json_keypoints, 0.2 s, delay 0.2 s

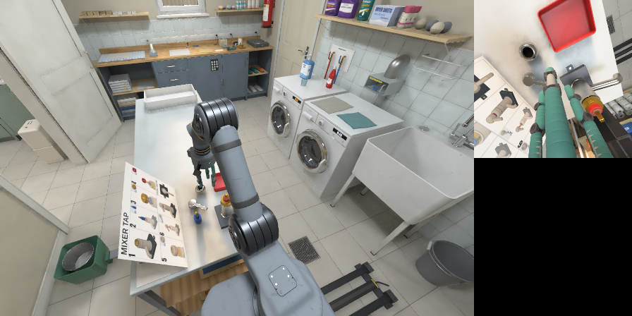R 597 70 1010, 2 0 -100, 22 -97 0, 49. Base. Camera 17 140 1697, 68 -26 -69, -35 -94 0
{"arm": {"points": [594.5, 70.1, 1130.3, 589.1, 104.2, 1010.3, 604.6, 36.7, 1010.4]}, "base": [0.0, 0.0, 0.000]}

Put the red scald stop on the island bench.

{"arm": {"points": [522.5, 34.7, 1178.7, 510.1, 67.1, 1058.7, 535.8, 2.7, 1058.7]}, "base": [0.0, 0.1, 0.000]}
